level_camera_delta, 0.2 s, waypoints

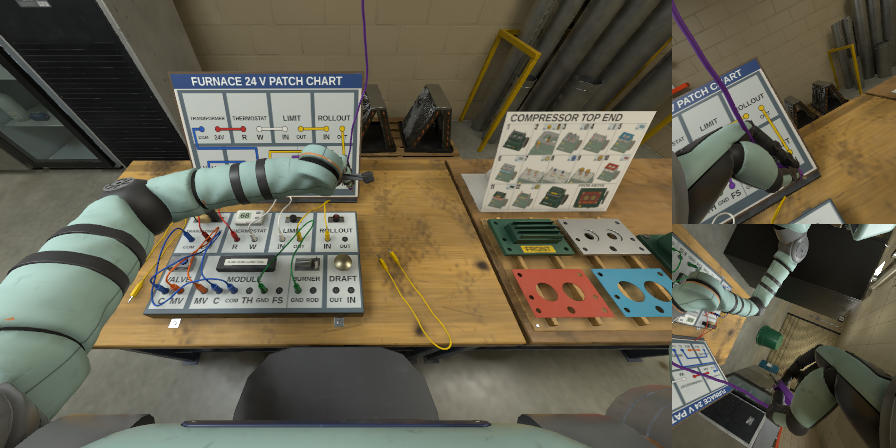R 63 -5 384, -51 47 72, -82 0 -57, 3, tips 15 27 91, 16 48 92, 5 38 53. L 35 398 427, 34 92 18, 7 16 -98, 1, tips 13 -31 104, 19 -40 105, 5 -49 105. Base. Head 0 49. Camera 586, 0 80 59, 100 0 0

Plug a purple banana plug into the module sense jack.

R499500500500500500497t501507497i501494497m500500500 L499500500499500499499t500487495i499502498m500510495 B501499500 E500499
